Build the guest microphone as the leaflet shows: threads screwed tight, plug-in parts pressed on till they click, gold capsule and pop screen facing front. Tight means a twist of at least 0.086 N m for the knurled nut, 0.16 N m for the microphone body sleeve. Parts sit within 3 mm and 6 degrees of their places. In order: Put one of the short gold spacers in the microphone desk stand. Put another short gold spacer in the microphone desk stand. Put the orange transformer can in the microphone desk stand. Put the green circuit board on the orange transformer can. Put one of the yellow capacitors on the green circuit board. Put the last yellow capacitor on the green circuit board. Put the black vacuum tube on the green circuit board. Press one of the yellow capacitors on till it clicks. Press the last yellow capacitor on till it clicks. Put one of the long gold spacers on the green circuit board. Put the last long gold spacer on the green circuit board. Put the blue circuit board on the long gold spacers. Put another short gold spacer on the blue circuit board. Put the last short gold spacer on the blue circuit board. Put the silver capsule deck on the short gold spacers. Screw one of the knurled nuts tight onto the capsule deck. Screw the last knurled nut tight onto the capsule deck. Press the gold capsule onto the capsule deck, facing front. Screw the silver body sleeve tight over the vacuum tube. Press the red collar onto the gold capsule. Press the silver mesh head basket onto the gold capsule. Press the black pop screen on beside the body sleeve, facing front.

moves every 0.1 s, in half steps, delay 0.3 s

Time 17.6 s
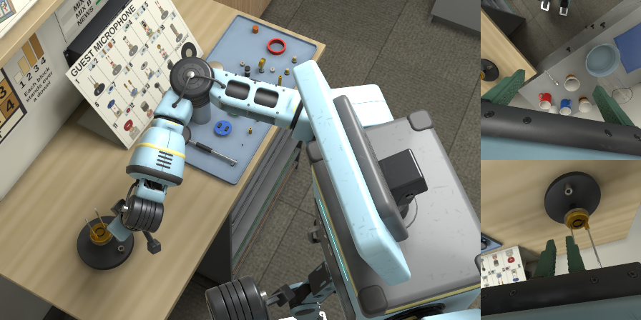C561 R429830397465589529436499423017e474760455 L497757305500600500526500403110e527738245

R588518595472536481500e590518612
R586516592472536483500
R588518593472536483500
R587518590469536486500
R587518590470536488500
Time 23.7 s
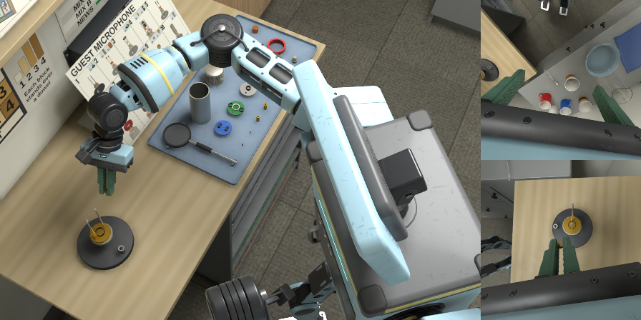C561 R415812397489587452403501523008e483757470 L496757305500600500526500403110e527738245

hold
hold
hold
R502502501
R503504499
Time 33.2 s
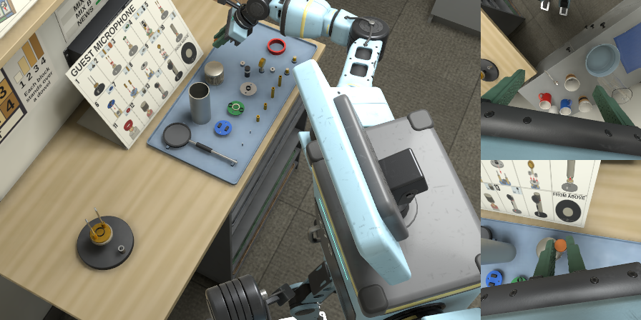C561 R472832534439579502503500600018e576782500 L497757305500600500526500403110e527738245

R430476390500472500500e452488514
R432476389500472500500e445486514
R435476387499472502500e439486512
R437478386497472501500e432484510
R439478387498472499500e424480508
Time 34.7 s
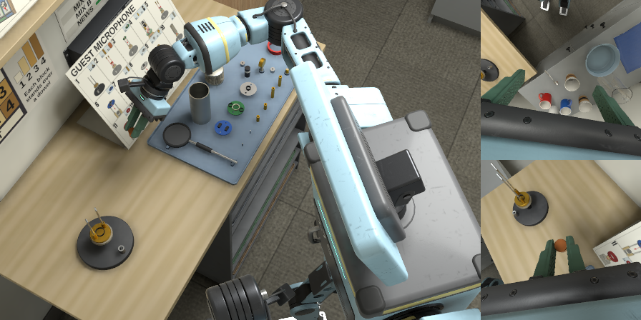C561 R425814439456579458431500573018e518766499 L497757305500600500526500403110e526738245

R454482379499474502500
R456490381500474500500
R460498389500476500500
R464504403499478502500e435494427
R475516433499484502500
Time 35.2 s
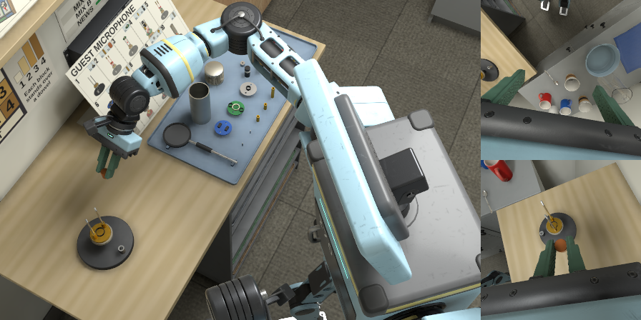C561 R413809406468579448415501553018e493758482 L497757305500600500526500403110e527738245

R487522462499492502500
R494516486
R499506496500498500500
hold
R500500500500500500500
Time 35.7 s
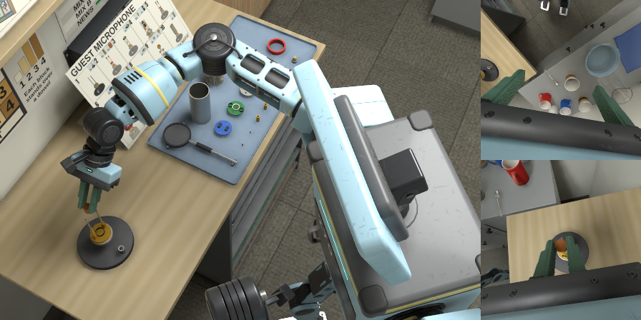C561 R408813389474579444410500543018e482759469 L497757305500600500526500403110e527738245

R499502502
R499516502
R502534501
R503554499
R500566500
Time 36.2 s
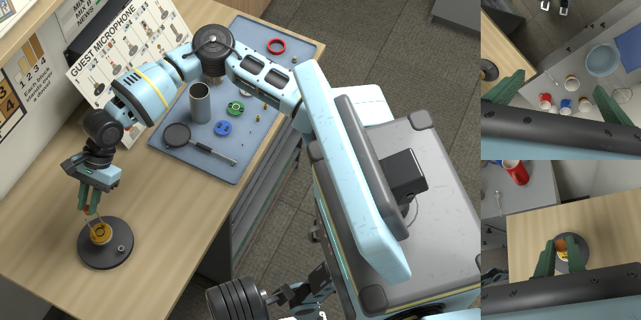C561 R408814389474579444409500542018e482760469 L497757305500600500526500403110e527738245

R500572500
R500568500e492524491
R500558500
R499542502
R500520500
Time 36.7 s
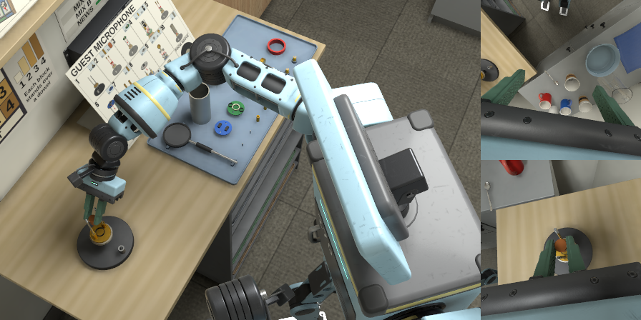C561 R408832389474579444409500542018e480767467 L497757305500600500526500403110e527738245

R500506500
hold
hold
R503512499
R503524499
R502528501
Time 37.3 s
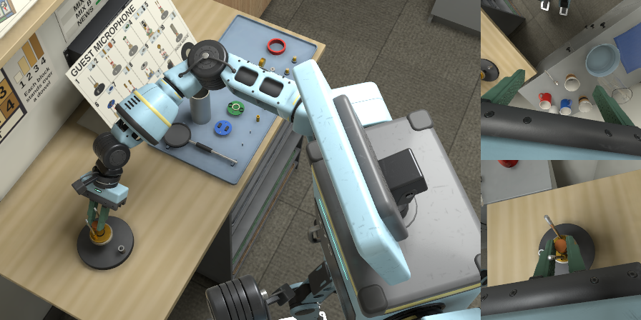C561 R408837389474579444409500542018e480769467 L497757305500600500526500403110e527738245

R500522500
R500518500 L500500500
R500514500
R500514500
R500514500
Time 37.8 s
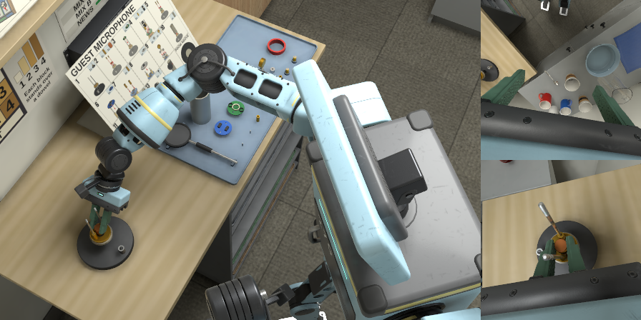C561 R408843389474579444409500542018e479773466 L497757305500600500526500403110e527738245

R500520500
R502526501
R502526501
hold
R499516502
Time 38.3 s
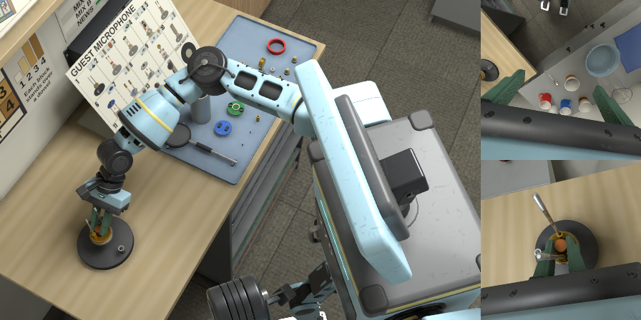C561 R408845389473578443410500543018e480774465 L497757305500600500526500403110e527738245

R499506502
R500500500
R500494500
hold
hold
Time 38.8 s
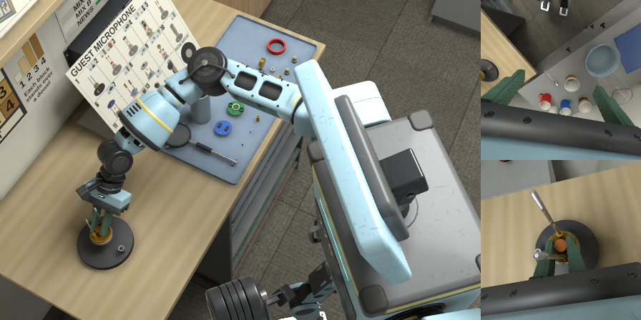C561 R408845389474578443410501543018e479774466 L496757304501600500526500403110e527738244

hold
hold
R500500500500500500500
hold
hold
hold
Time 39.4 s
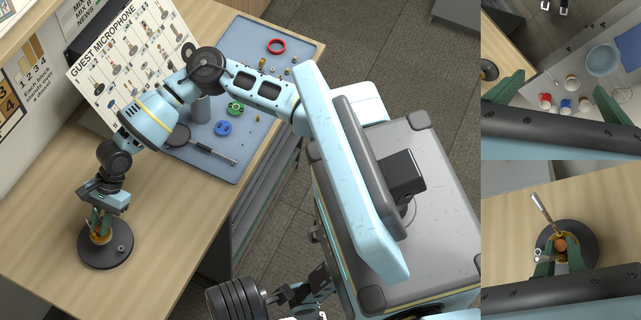C561 R408845389474579444409501542018e479774465 L496757305500600500526500403110e527738245

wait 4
R500500500500500500510
R500500500500500500508
hold
hold
hold
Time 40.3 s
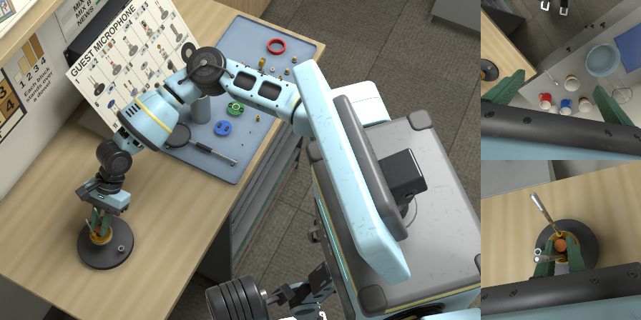C561 R408845389474579444409501543027e479774465 L497757305500600500526500403110e527738245

hold
R501496503
R508476515
R515452532
R522436545
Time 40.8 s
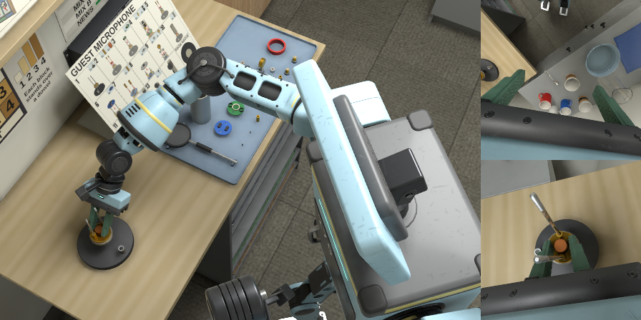C561 R408845389474579444409501542026e479774465 L497757305500600500526500403110e527738245

R529430549
R541434551500498500500
R557444553
R575460561500498500500
R589472570500496500500
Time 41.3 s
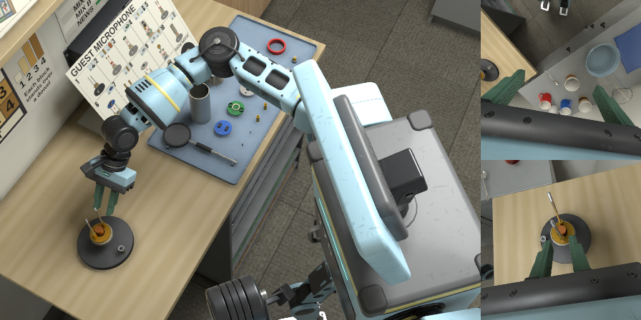C561 R415828401474579444409500542026e489767478 L497757305500600500526500403110e527738245

R595482576
R595488578501496498540
R594490580499494497540
R592492579499494497540
R591492583501494498530e617518535
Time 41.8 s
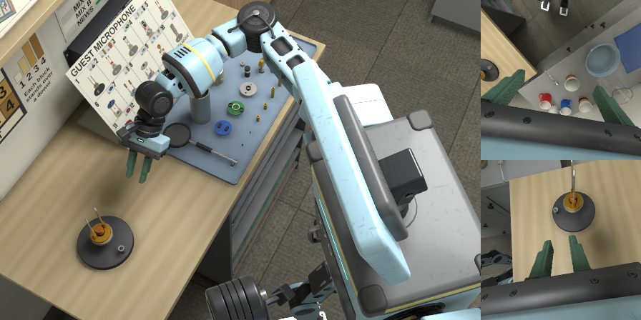C561 R438821420475579444408499540027e513767497 L497757305500600500526500403110e527738245

R588492586e622526526
R583492589498496499500e615524513
R577490594498494499500e606518504
R578498600e598524495
R569488601500496500500
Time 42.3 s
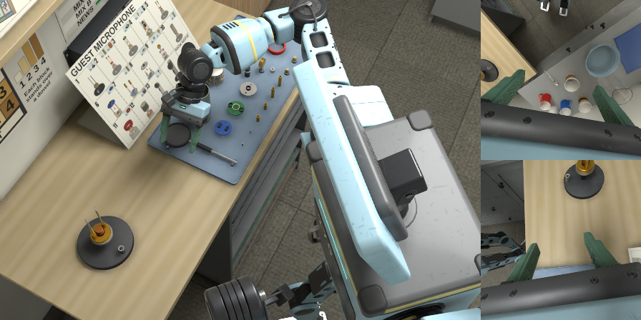C561 R461817443476578443407499537072e545772505 L497756305500600500526500403110e528737245

R564488604500494500500
R561492607501494498500
R556502610501496498500e545510489
R552518609498496499500e535512490
R548544599498496499500e519510493
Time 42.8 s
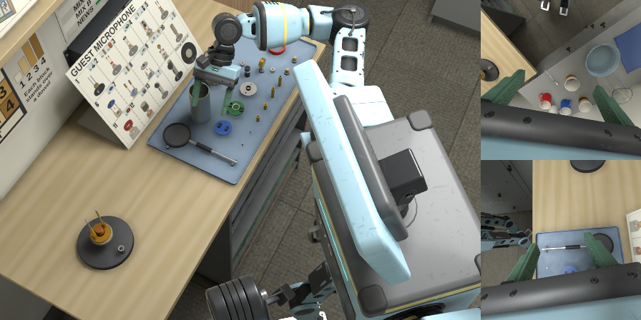C561 R479815471480579442405499532072e568776503 L497757305500600500526500403110e527738244

R542570587501496498500e512508495
R530592566e499516497
R521606546502498501500e492522500
R512604527e485526500
R508594515
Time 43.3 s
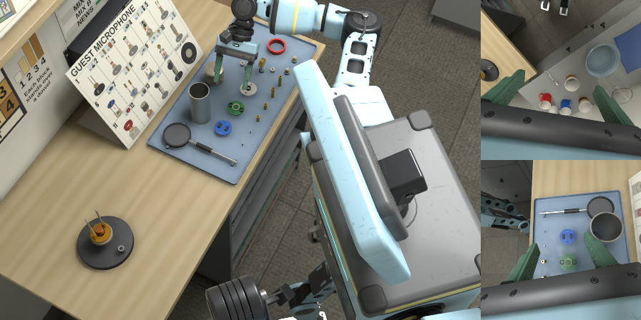C561 R490829496482578441404500530072e573779501 L497757305500600500526500403110e527738245

R505574506501500498500
R499546502
R499524502
hold
R500500500
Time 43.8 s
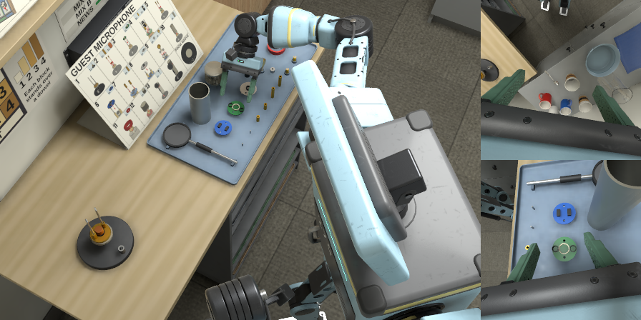C561 R492851500482578441404500529072e569785501 L497757305500600500526500403110e527738245

hold
R500502500
R501518498
R503534499
R503542499
R500542500
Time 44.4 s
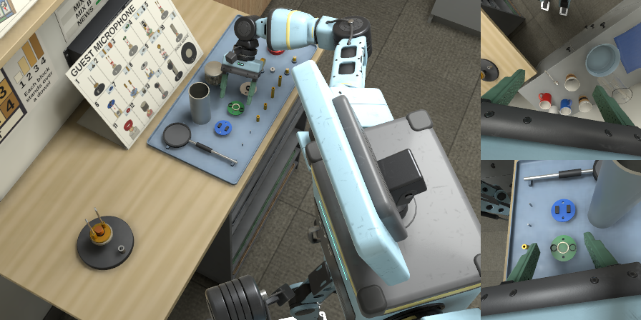C561 R492854500482579441404500529072e568785501 L497757305500600500526500403110e527738245

R500534500
R500522500
R500510500
R500502500
hold
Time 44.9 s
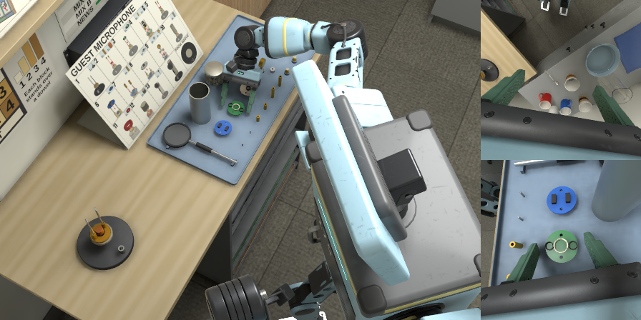C561 R492863500482579441404500529072e566788501 L496757305500600500526500403110e527738245

R502500501502500501460
R500500500500500500460
R500500500500500500460
R500500500500500500460
R500500500500500500490
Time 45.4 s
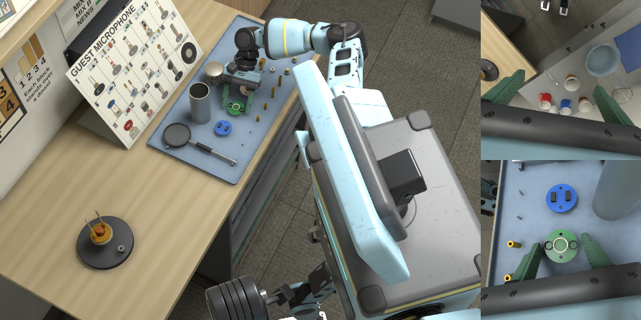C561 R492863500482579441404500529051e566788501 L497757305500600500526500403110e527738245

R500500500500500500490
R500500500500500500490
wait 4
R500488500
R500468500e513492500
R499432497e523482499
R496402492e527470500
R490384480e523468501
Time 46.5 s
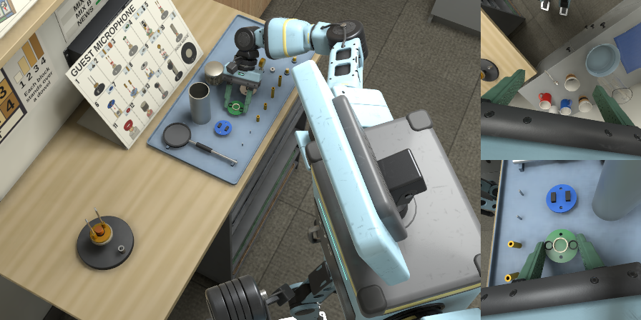C561 R492862500482579441404500529050e567787501 L496757305500600500526500403110e527738245

R482378465e521470500
R473386447e508476502
R464400428498502499500
R455422410
R448442398
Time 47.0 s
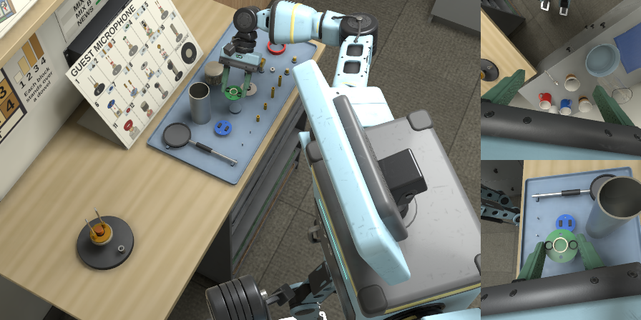C561 R490834494482579442404499529050e573780501 L497757305500600500526500403110e527738245

R443464388e457492511
R440478385e439492512
R434484389499502502500e425486512
R430486390e411482510
R427488393e400482504
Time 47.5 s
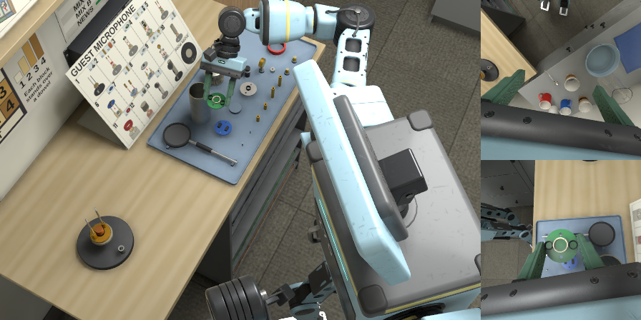C561 R477818468482579442405500530050e563776504 L497757305500600500526500403110e527738245

R422488396500502500500e386478496
R414488400
R411486403
R407484408
R407488410501502503500e382470456
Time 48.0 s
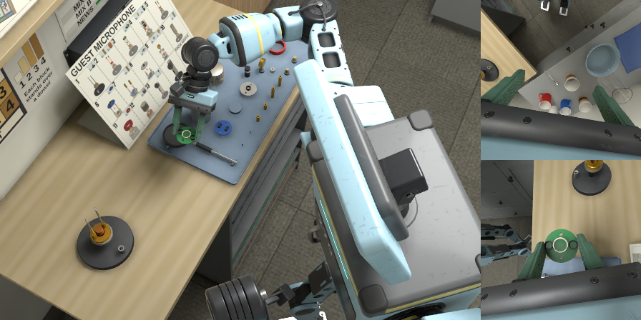C561 R458814438482579442405501531050e534770504 L496757305501600500526500403110e526738244

R404490413
R401488414
R401498416500502500500
R399498416
R409508423e417490417
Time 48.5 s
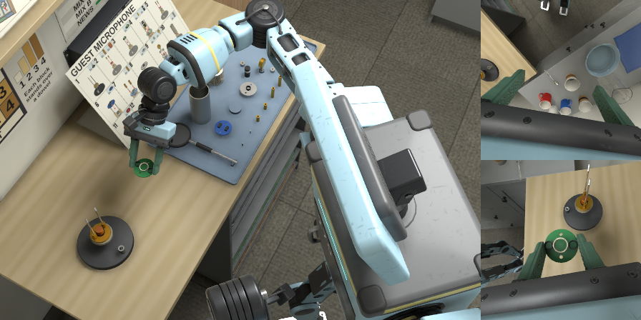C561 R434811412481579442405500531050e502763490 L497757305500600500526500403110e527738245

R422516435501502503500
R446524458
R469530478
R485522493
hold
